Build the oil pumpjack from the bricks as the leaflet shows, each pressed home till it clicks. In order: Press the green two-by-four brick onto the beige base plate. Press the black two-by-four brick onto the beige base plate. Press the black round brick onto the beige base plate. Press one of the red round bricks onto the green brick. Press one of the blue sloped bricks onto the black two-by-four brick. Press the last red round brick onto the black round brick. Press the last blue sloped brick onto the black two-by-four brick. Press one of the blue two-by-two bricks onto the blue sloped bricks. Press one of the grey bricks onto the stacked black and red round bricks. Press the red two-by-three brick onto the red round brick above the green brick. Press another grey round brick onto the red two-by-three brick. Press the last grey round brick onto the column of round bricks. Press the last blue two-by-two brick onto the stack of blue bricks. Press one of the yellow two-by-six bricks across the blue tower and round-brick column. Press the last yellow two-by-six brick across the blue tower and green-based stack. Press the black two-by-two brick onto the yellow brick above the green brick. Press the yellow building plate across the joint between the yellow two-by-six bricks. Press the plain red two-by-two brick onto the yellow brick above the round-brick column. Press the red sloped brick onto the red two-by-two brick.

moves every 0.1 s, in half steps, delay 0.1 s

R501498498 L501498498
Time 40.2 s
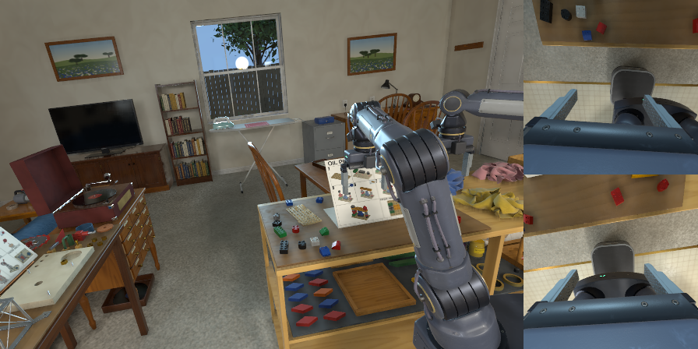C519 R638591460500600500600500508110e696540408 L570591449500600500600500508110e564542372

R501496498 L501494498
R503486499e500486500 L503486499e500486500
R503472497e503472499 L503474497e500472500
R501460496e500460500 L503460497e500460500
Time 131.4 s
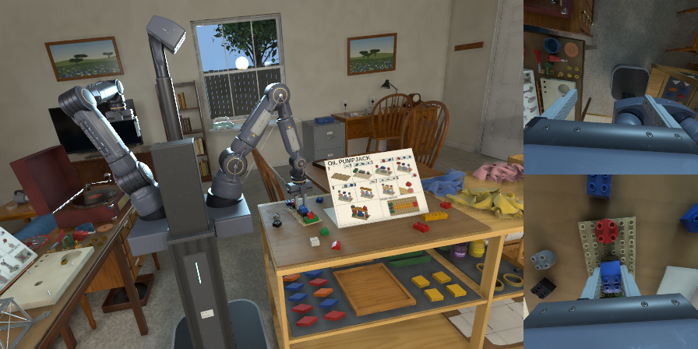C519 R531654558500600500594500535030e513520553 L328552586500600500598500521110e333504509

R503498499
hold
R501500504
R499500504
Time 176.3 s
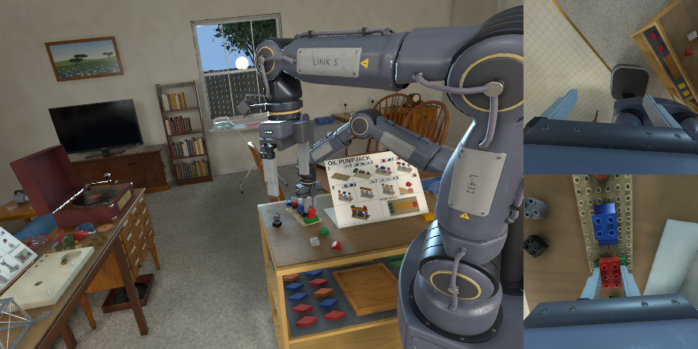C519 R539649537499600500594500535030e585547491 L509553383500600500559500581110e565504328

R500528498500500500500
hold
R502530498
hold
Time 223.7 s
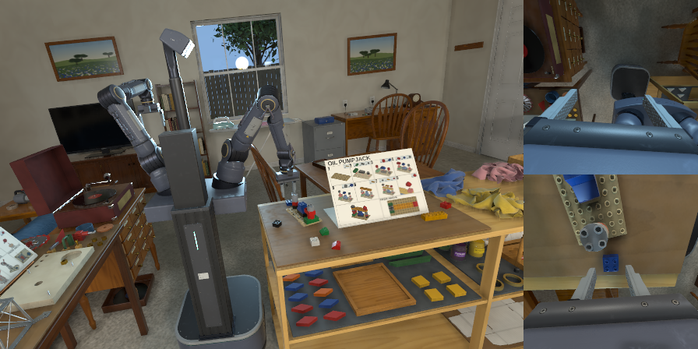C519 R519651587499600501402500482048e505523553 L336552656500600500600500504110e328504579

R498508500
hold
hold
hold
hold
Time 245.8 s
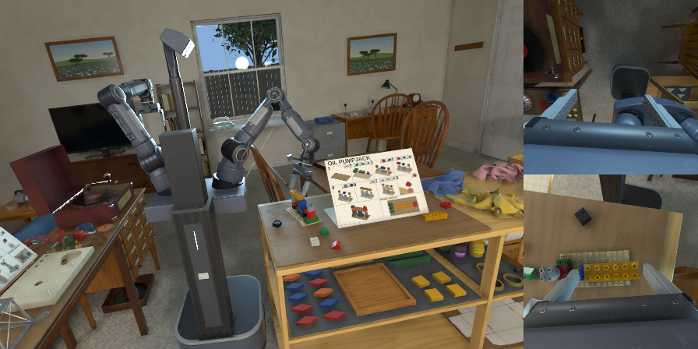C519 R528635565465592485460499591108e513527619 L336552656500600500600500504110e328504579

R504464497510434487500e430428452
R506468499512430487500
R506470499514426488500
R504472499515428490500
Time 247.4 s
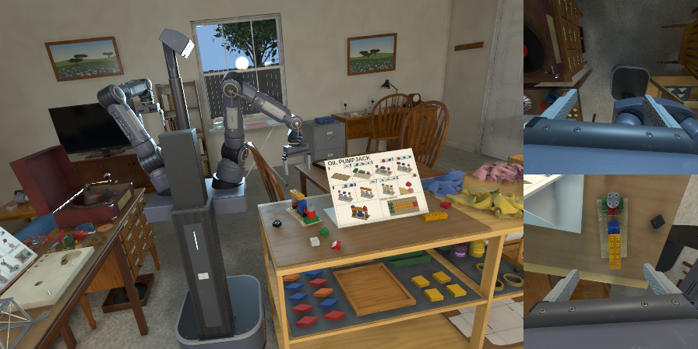C519 R530611566500600500408500461108e468505557 L336552656500600500600500504110e328504579

hold
B499500500
B495500501
B489500502
B482501502
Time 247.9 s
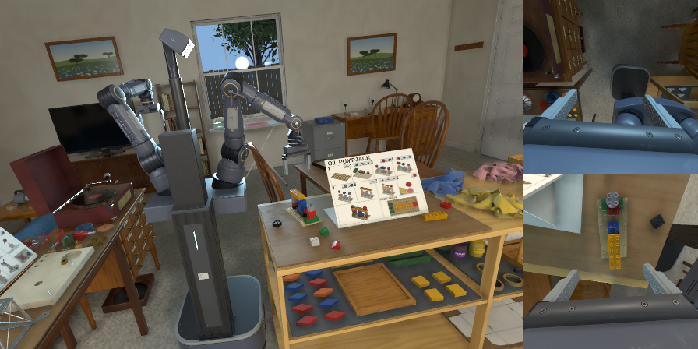C519 R530611566500600500408500461108e469505557 L336553656500600500600500504110e328504578

B476501503
B471501504
B467501505
B461501505
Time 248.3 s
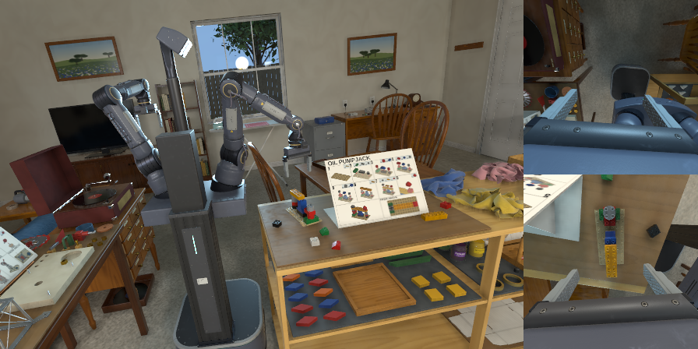C519 R531611557500600500408500460108e469505548 L335553645500600500600500505110e328504568

B455501506
B451501507
B446502508
B441502508
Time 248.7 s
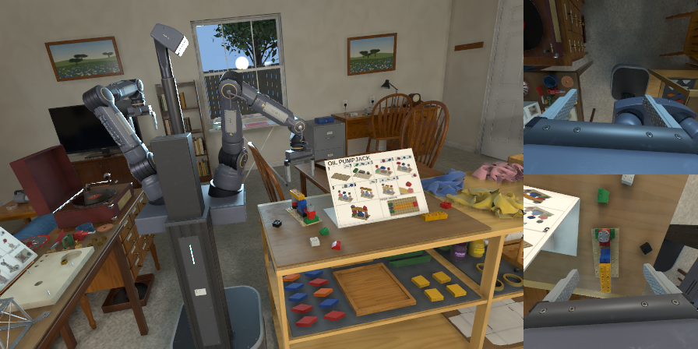C519 R531611541500600500409500459108e470505531 L334553626500600500600500507110e328504549

B439502508
B436501509
B432501510
B429502510
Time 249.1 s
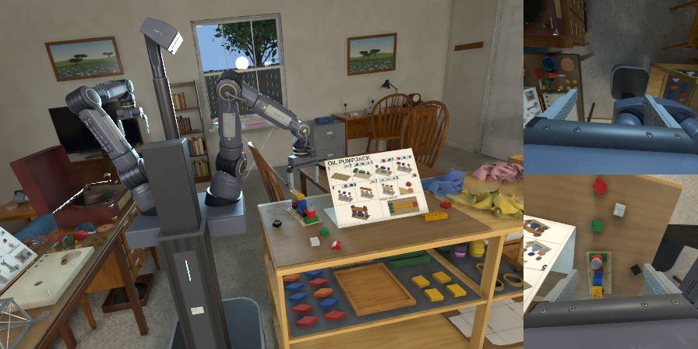C519 R532611519500600500410500457108e471505506 L333553598500600500600500510110e329504521

B428502510
B427502510
B424502511
B424502511
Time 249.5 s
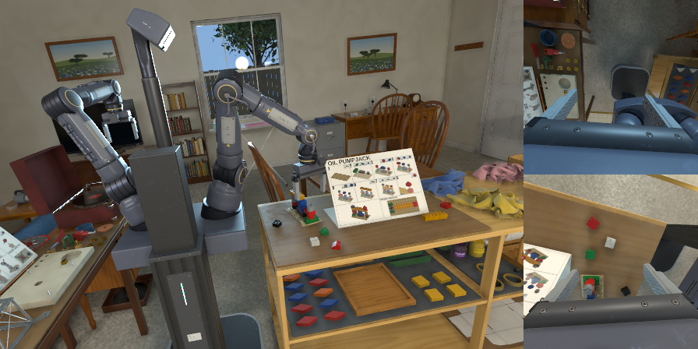C519 R535611492500600500411500454108e474505477 L333553565500600500599500513110e332504488

B426502510
B424502510
B426501511
B426501511
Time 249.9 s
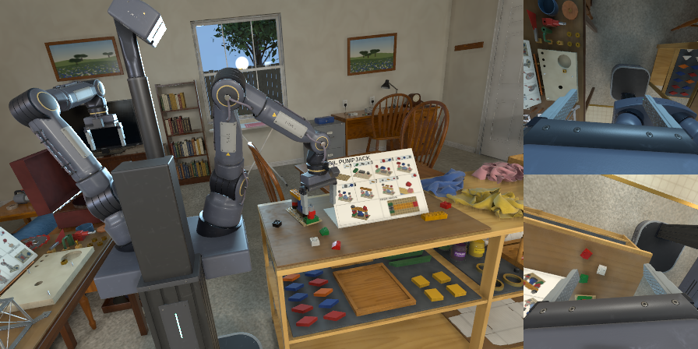C519 R538611463500600500413500451108e477505447 L334552531500600500599500516110e335504453

B430502510
B430502509
B435502509
B436502509
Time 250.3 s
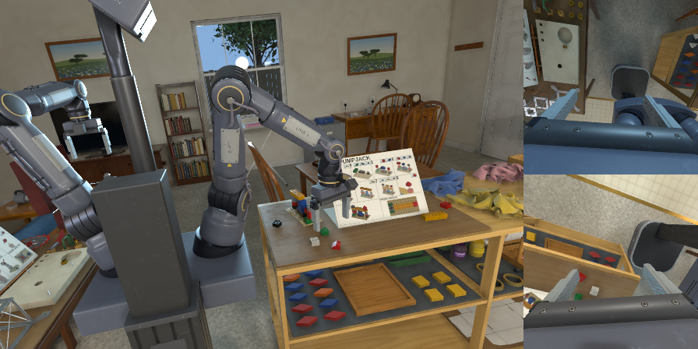C519 R542611437500600500414500449108e482505419 L336552497500600500598500519110e339504421

B441502508
B444501508
B448501507
B454501507
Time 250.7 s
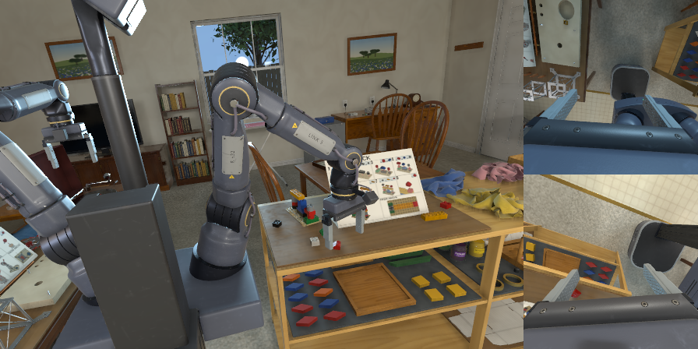C519 R546611414500600500416500446108e486505395 L339552470500600500598500521110e344504393

B458501506
B463501505
B469501504
B475501504
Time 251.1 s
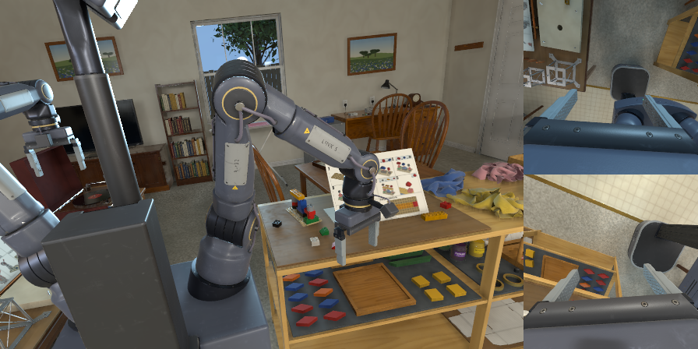C519 R549611399500600500417500445108e490505378 L341552451500600500597500523110e347504374

B481501503
B487501502
B492500501
hold
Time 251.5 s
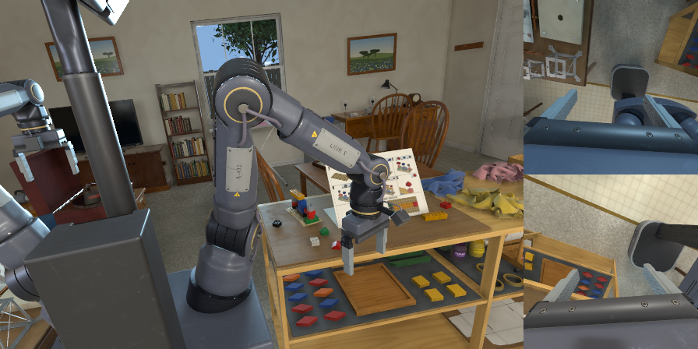C519 R550611391500600500417500444108e491505371 L342552441500600500597500524110e349504365

hold
hold
hold
hold
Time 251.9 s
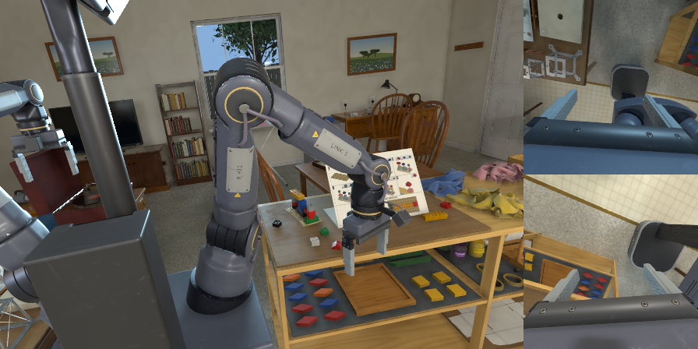C519 R551611391500600500417500444108e492505370 L342553441500600500597500524110e349504364

hold
B498498502
B496494505
B492490509
B489486513
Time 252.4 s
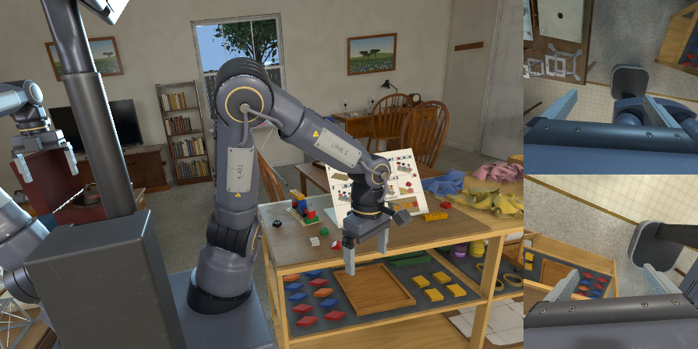C519 R551611391500600500417500443108e493505370 L342553440500600500597500524110e351504363

B485481517
B482477520
B479472524
B476469528
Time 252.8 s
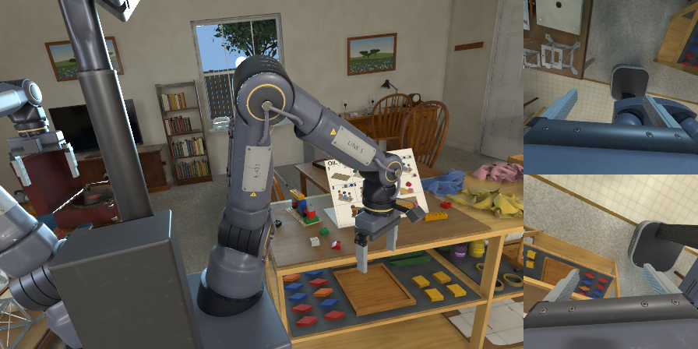C519 R559611393500600500420500440108e502505369 L348553432500600500596500529110e360504355

B473465531
B470460535
B468457537
B466455540
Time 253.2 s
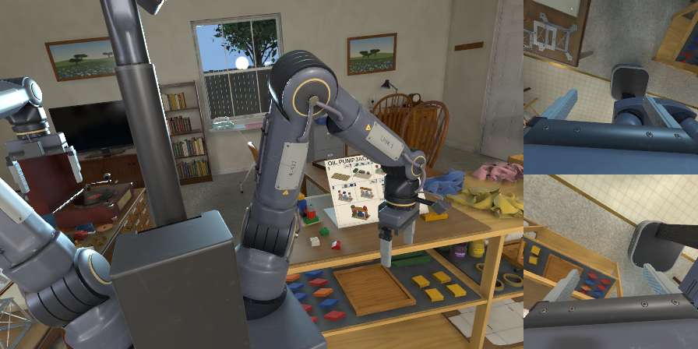C519 R574611398500600500426500433108e519505368 L360553417500600500593500538110e379504342

B464452542
B462448545
B461446547
B459443549
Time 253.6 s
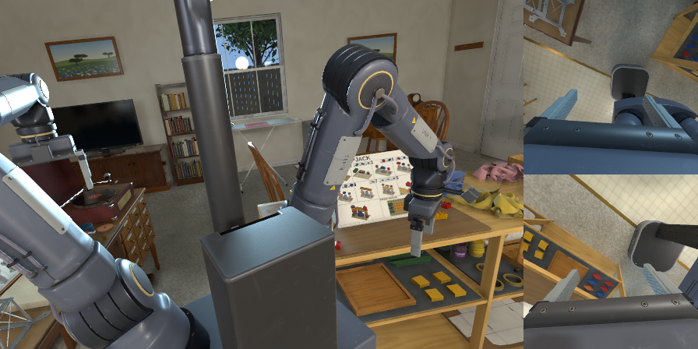C519 R593611406500600500435500424108e542505370 L379553399500600500587500549110e407504327

B458442550
B457441551
B457440552
B455438554
